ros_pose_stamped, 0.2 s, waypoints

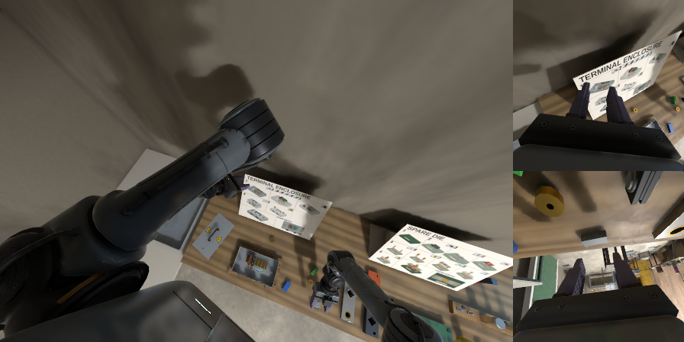R 187 -324 60, -63 -26 -73, 38 -93 0, 51. L 396 231 337, 61 -25 -75, -36 -93 1, 32. Base. Camera 210 35 1017, 35 24 -90, 57 -82 0
right_pose: {position: {x: 0.1875, y: -0.3244, z: 0.0604}, orientation: {x: 0.913, y: 0.178, z: -0.361, w: 0.071}}
right_gripper: {position: 0.0509}
left_pose: {position: {x: 0.3963, y: 0.2307, z: 0.3372}, orientation: {x: 0.920, y: -0.170, z: 0.347, w: 0.070}}
left_gripper: {position: 0.0320}
base: {forward: 0.0000, left: 0.0000, turn_left: 0.000}

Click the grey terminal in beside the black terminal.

right_pose: {position: {x: 0.1875, y: -0.3243, z: 0.0544}, orientation: {x: 0.912, y: 0.182, z: -0.361, w: 0.072}}
left_pose: {position: {x: 0.3963, y: 0.2312, z: 0.3373}, orientation: {x: 0.920, y: -0.171, z: 0.347, w: 0.071}}
base: {forward: -0.0001, left: 0.0001, turn_left: 0.000}
